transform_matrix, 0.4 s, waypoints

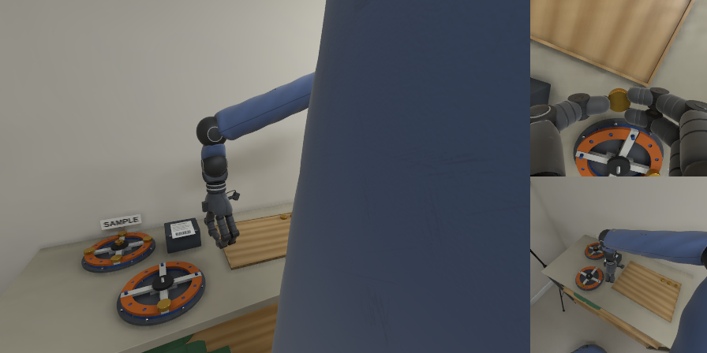R 738 -17 78, 0 -1 -100, -99 -15 0, 19, tips 0 -22 159, 15 20 160, -15 19 160. Base. Camera 64 229 491, 82 -51 -26, -53 -85 -1
matrix: 0.145 -0.989 0.004 0.738 -0.989 -0.145 -0.011 -0.017 0.011 -0.003 -1.000 0.078; gripper: 0.019; thumb: 0.000 -0.022 0.159; index: 0.015 0.020 0.160; middle: -0.015 0.019 0.160
base: 0.000 0.000 0.000

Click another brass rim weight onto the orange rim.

matrix: 0.168 -0.986 -0.007 0.693 -0.986 -0.168 -0.004 0.070 0.003 0.008 -1.000 0.071; gripper: 0.004; thumb: 0.000 -0.016 0.155; index: 0.015 0.014 0.157; middle: -0.015 0.014 0.157
